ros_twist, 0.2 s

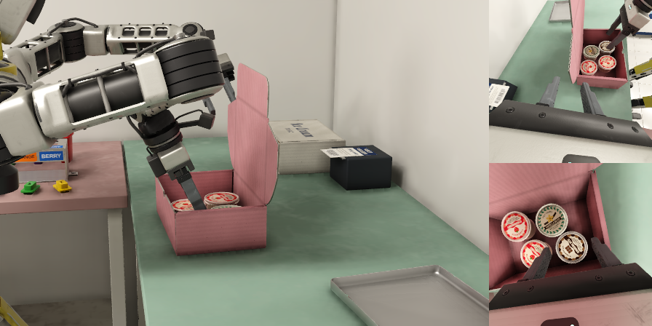R 388 -70 81, 41 -3 -91, -9 -100 -1, 78. L 526 197 202, 12 -78 -62, -96 7 -27, 41. Base. Camera 31 -1383 519, 31 91 -26, 95 -33 0

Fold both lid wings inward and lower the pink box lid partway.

right_twist: {linear: {x: 0.000, y: -0.046, z: 0.150}, angular: {x: 0.23, y: 0.13, z: -0.20}}
right_gripper: {position: 0.075}
left_twist: {linear: {x: 0.000, y: 0.000, z: 0.000}, angular: {x: 0.00, y: 0.00, z: 0.00}}
left_gripper: {position: 0.041}
cmd_vel: {linear: {x: 0.000, y: 0.000}, angular: {z: 0.00}}
